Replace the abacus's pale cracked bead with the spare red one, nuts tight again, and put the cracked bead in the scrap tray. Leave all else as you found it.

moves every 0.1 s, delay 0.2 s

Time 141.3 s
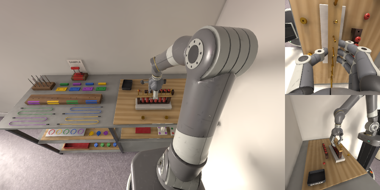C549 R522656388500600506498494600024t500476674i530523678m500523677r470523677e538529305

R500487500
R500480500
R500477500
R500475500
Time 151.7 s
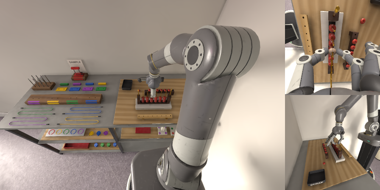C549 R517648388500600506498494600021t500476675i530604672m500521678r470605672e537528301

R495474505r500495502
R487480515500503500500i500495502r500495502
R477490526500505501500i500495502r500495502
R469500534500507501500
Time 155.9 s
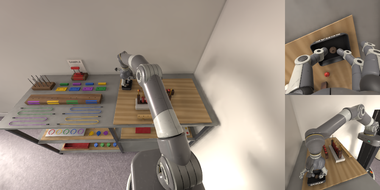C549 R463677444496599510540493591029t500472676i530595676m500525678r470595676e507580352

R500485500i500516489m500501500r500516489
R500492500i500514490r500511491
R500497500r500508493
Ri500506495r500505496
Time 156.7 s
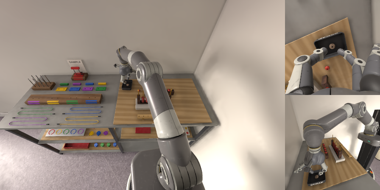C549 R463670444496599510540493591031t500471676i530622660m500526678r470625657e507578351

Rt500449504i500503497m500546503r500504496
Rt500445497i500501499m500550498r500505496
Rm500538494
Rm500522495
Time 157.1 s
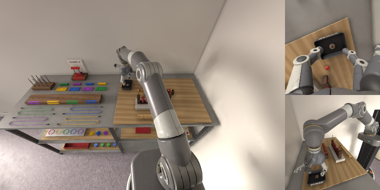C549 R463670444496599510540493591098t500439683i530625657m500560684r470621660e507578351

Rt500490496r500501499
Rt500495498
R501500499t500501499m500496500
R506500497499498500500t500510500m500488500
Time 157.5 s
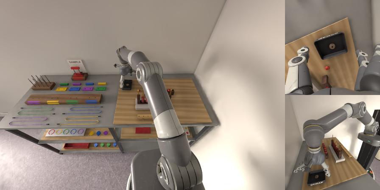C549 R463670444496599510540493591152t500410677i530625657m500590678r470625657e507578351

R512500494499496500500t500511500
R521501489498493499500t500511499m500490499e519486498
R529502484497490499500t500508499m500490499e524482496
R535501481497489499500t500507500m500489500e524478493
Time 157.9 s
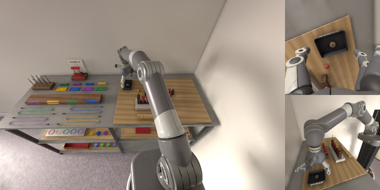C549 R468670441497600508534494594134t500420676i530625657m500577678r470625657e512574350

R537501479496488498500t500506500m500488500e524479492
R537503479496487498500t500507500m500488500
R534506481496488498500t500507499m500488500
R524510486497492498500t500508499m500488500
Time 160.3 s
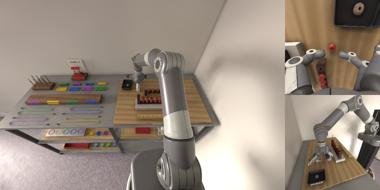C549 R492679428500600500507500600038t500467658i530625657m500529660r470619662e526565347

R499505500
R498509499r500504496
R498512499
R499513499
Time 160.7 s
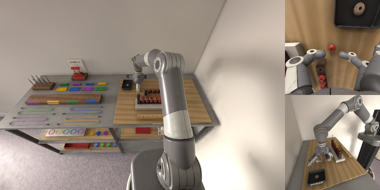C549 R491681428500600500507500600037t500468658i530625657m500529660r470623659e526566348

R500512499r500504496
R500509499r500503497
R500505500
R500502500
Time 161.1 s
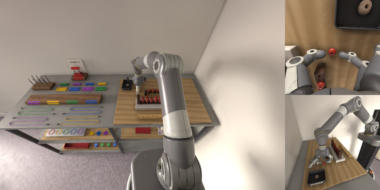C549 R491686427500600500507500600037t500468658i530625657m500529660r470621660e526568349

hold
Rt500504500m500496500
Rt500505500m500495500
Rt500505500
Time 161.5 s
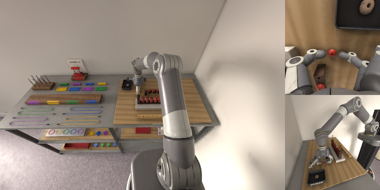C549 R491687427500600500507500600036t500469658i530625657m500528660r470620661e525568349

Rt500504500m500495500
Rt500503500m500495500
Rm500495500
Rt500503499m500495500
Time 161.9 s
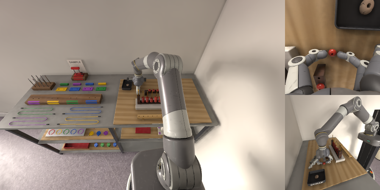C549 R491687427500600500507500600024t500474658i530625657m500521660r470620661e525568349

Rt500504499m500495500
Rm500495500
Rt500501500m500499500
Rt500501499i500498502m500498498r500503497
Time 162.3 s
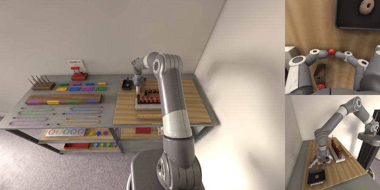C549 R491687427500600500507500600017t500476658i530625657m500517660r470620661e525568349

Rt500502498i500493506m500496497r500499501
Ri500493506r500496503
Rt500503499i500492506m500495499r500495504
Ri500492506r500494504
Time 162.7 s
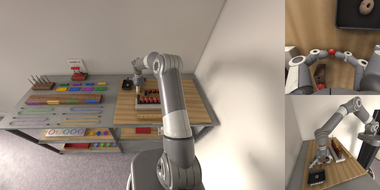C549 R491687427500600500507500600017t500476657i530620661m500517659r470618663e525568349

Ri500492506r500493505
Ri500492505r500494504
R500500500i500492505r500493505
R500497500i500492505r500494504
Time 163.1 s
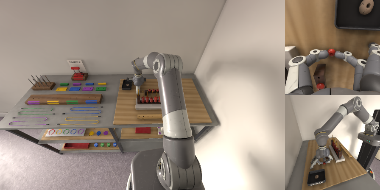C549 R491687427500600500507500600017t500476658i530612667m500516660r470612667e525568349

R500492499i500492505
R500484498
R502476497
R507468491500499500500i500497501r500498501
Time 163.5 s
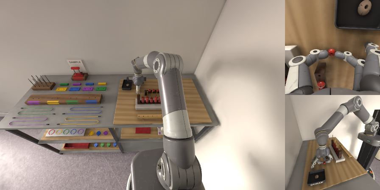C549 R491683427500600500507500600017t500476658i530603672m500517660r470606671e526566348

R512462483500498500500
R515458478
R516458477499499500500r500498501e514470473
R516459477499498500500e514472471
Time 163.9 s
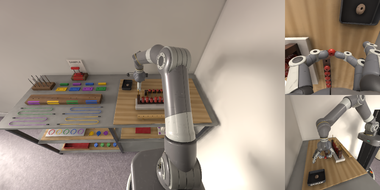C549 R496664419500600501505499600017t500476658i530600674m500517660r470604672e529553339

R517459476
R518462473499498500500
R520468470r500498501
R523476467499498500500
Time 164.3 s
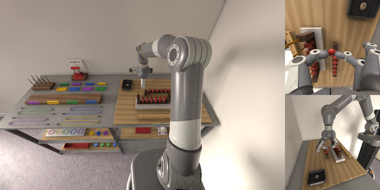C549 R503649409500600501502499600017t500476658i530600673m500517660r470603673e535540324

R525481465499498500500
R524486465499498499500
R522492468499498499500
R514501479
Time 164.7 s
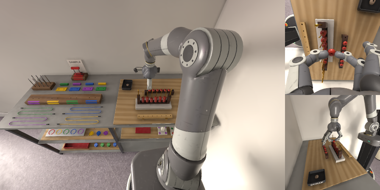C549 R513640394500600501499499600017t500476658i530600673m500517660r470602673e537530307

R507507491
R502506498
hold
R500500499
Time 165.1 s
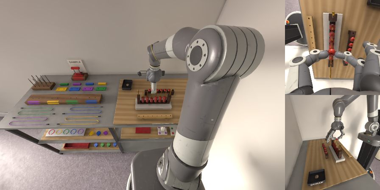C549 R518641388500600500498500600017t500476658i530600673m500517660r470602673e538528302

hold
hold
hold
R500503500
R500506501
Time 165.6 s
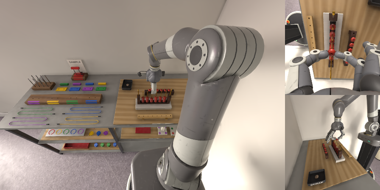C549 R518641388500600500498500600017t500476658i530600673m500517660r470602673e538528302

R500507501
R500507500
R500507499
R500508499
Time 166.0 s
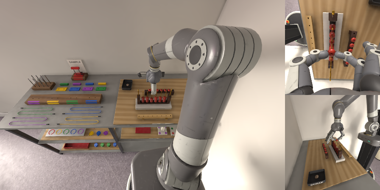C549 R518644389500600500498500600017t500476658i530600673m500517660r470602673e538529304

R500511500
R500515500
R500519500
R501522500
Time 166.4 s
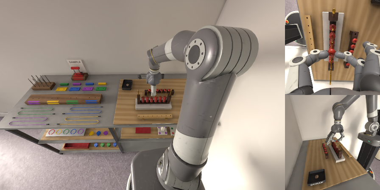C549 R517648388500600500498500600017t500476658i530600673m500517660r470602673e538530306

R501524500
R500523500
R500519500500499500500
R500515500
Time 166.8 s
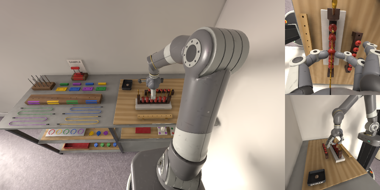C549 R518658388500600500499500600016t500476658i530600673m500517660r470602673e539533311

R500509499
hold
R500499500
hold
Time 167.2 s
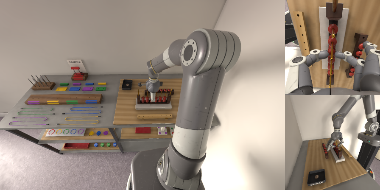C549 R518664388500600500498500600016t500476658i530600673m500517660r470602673e539534314

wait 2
Rt500501499m500497498
R500499500t500501500m500499500
Rt500498500m500502500
R500498500t500497500m500503500
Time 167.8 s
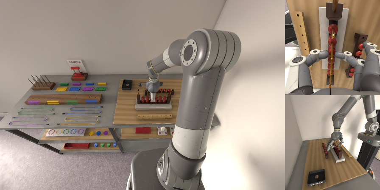C549 R518664388500600500498500600017t500476658i530600673m500517660r470602673e539534314

R500493500t500495500i500502499m500506500r500501499
R500487500t500492500i500513493m500511500r500512493
R500479500t500495500i500518489r500516489
R500473500i500518488r500516489
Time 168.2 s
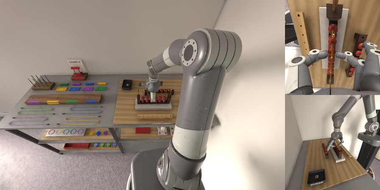C549 R518661388500600500498500600024t500473658i530601673m500520660r470602673e539533312

R500469500i500512490r500511491
R500470500i500508494r500509493
R500477500
R500484500i500503498r500503497
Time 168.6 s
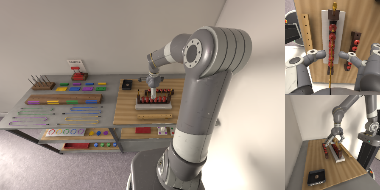C549 R518648388500600500498500600036t500469658i530621659m500529660r470621660e538529305

R500492500i500501499
Rr500501499
Rr500505496
Rr500505496
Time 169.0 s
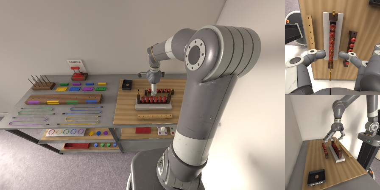C549 R518643388500600500498500600036t500469658i530624657m500529660r470621661e537529303

hold
Rt500493507i500496503m500507506r500496503
Rt500477517i500485511m500526517r500487510
Rt500456520i500474517m500548519r500476516
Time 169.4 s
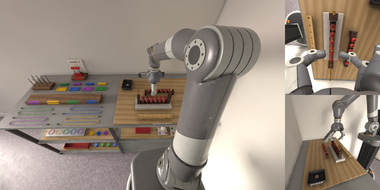C549 R518643388500600500498500600036t500469658i530624657m500529661r470624658e538529303

Rt500447512i500472517m500553511r500480513
Rt500463504i500479511r500488506
Rt500478498m500517498
Rt500490497r500502498
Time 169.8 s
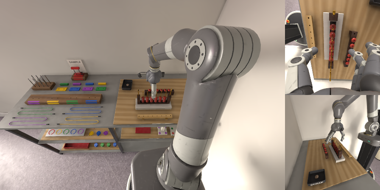C549 R518643388500600500498500600135t500423679i530598675m500581680r470596677e537529303

Rm500501499r500505497
R500499499t500501498i500494500m500496499r500496498
R501495492t500511499i500487500m500488499r500488498
R503491483501500500500i500487501m500489500r500488498
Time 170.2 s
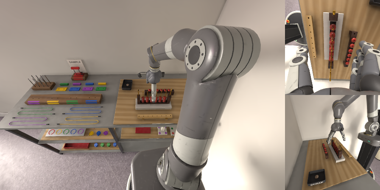C549 R518643388500600500498500600152t500408676i530591678m500590678r470590680e537529303

R505484472t500510500i500488500m500489500
R506480463502500500500t500508500i500488500m500488500r500492499
R506484461t500507500i500489500m500489500r500489500
R506493463501500500500t500506500i500488500m500489500r500489500
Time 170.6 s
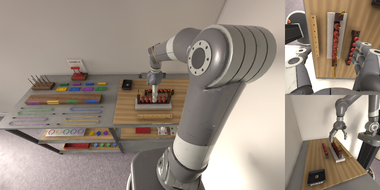C549 R519637377500600502497498600129t500421676i530573678m500574678r470577678e535524288

R505510471t500507500i500488500m500488500r500489500
R504525477500500500500t500507500i500488500m500488500r500489500
R503539483501500500500t500508500i500488500m500488500r500489500
R502547487t500509499i500488500m500488500r500489500
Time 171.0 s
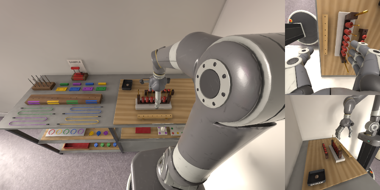C549 R522639364500600504498496600110t500428677i530560678m500562678r470564678e532522276

R502548489t500510500i500488500m500488500r500489500
R502545490501500500500t500510500i500488500m500488500r500489500
R501534493t500511500i500488500m500488500r500488500
R500522496t500511500i500488500m500488500r500488500
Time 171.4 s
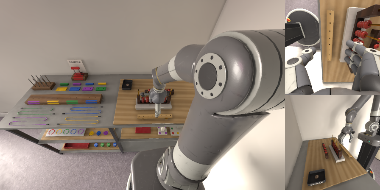C549 R523662358500600505497495600084t500439676i530545678m500546678r470550678e534523285

R500511499t500510500i500495500m500489500r500488500
Rt500511500i500495500m500495500r500489500
Rt500511500i500496500m500496500r500494500
Rt500512500r500496500
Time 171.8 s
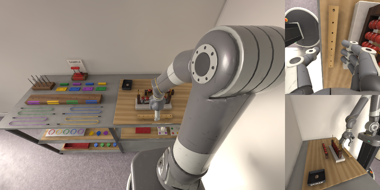C549 R523668357500600506497494600062t500449676i530535678m500534678r470537678e535524289

R500500500t500512500i500498500
Rt500502499i500498499m500498499r500497499
Rt500503498i500497499m500497499r500497499
Rt500502500i500499500m500499500r500499500
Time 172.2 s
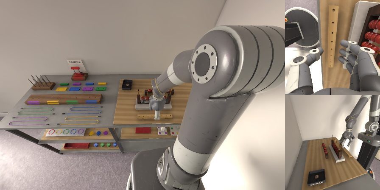C549 R523668357500600506498494600047t500461676i530532678m500532678r470532678e535524289

Rt500505499i500499500m500499500r500499500
Rt500506500i500499500m500499500r500499500
hold
Rt500500501i500501500m500501500r500501500
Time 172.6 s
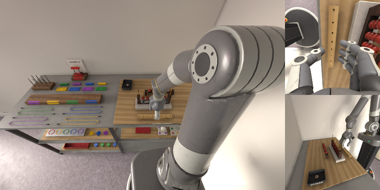C549 R523668357500600506498494600042t500465675i530530678m500530678r470530678e535524289

R500501500t500500501
R500509500
R500517500i500501500e507505517
R500522500
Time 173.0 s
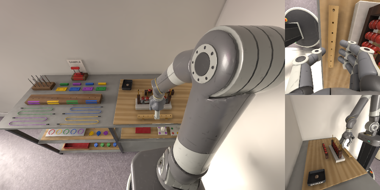C549 R523669357500600506497494600041t500466676i530531678m500531678r470531678e536525291

R500523500
R500520500
R500516500t500505499i500497500m500497500r500496500
R500509500t500512499i500489500m500489500r500488500
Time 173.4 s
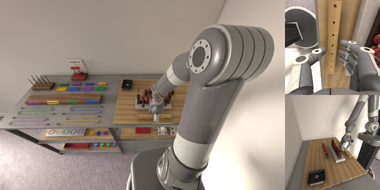C549 R523680357500600506498494600041t500466676i530531678m500531678r470531678e538528301

Rr500489500
R500500500t500507498i500498499m500498499r500498499
Rt500515495i500495498m500495498r500495498
Rt500525490i500489496m500489496r500489496
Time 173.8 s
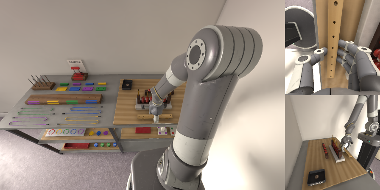C549 R523681357500600506497494600026t500474676i530524678m500524678r470523678e538529303

Rt500525489i500486496m500486496r500486495
Rt500525489i500485495m500485495r500484495
Ri500485495m500485495
R500498500
R500491500
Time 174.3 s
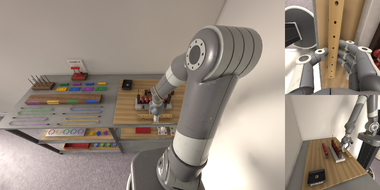C549 R523681357500600506498494600024t500477675i530524677m500524677r470524678e538529303

R500481500
R500469503
R500459508
R500453511
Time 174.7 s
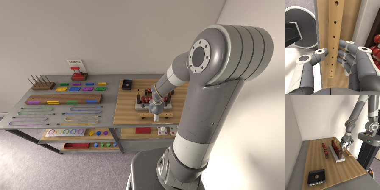C549 R523673358500600506497494600024t500477675i530524677m500524677r470524678e537526295

R499451513
R499453517
R499457522500500501500
R500464530
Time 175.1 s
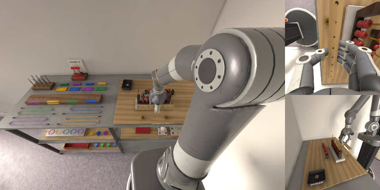C549 R522652363500600506497494600023t500477675i530524677m500524677r470524678e534523282

R500470536500500500500
R499477541
R499482540501500500500
R499491530
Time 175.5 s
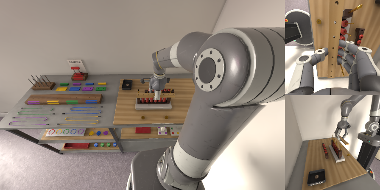C549 R522638378500600506498494600023t500477675i530524677m500524677r470524678e536524287

R499498517
R499500507
hold
hold
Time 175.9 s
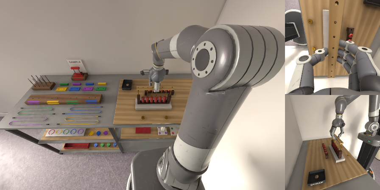C549 R522636388500600507497493600023t500477675i530524677m500524677r470524678e537526294

hold
hold
R501502500
R501504500
R500505499
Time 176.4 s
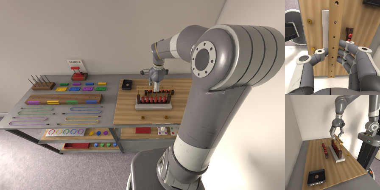C549 R522636388500600507497492600023t500477675i530524677m500524677r470524678e537526294

R500505499
R500505500
R500505500
R500503500
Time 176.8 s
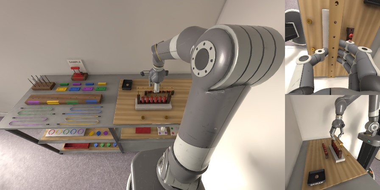C549 R522638387500600507497492600023t500477675i530524677m500524677r470524678e538526295

hold
hold
hold
hold
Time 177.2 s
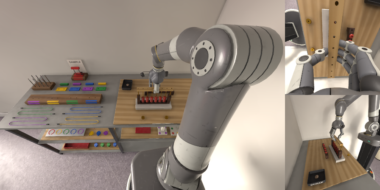C549 R522639387500600507497493600023t500477675i530524677m500524677r470524678e538526295

R500503500
R500506500
R500507500
R500506500
R500504500
hold
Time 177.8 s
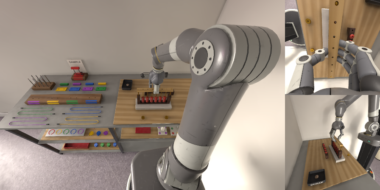C549 R522642387500600507497493600023t500477675i530524677m500524677r470524678e538526297

hold
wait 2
R500503500
R500508500
R500514500
